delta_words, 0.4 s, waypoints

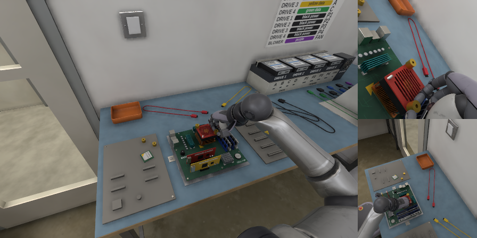R 132 417 390, 0 100 0, -46 0 89, 7, tips 15 25 90, 15 51 92, 5 38 53, -8 36 47. Base. Head -30 42. Camera 477, 0 67 74, 100 0 0

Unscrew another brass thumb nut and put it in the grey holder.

R near 2 cw 50 open 4t499498500i500504500m500498505r500499504 B501501500 E499500
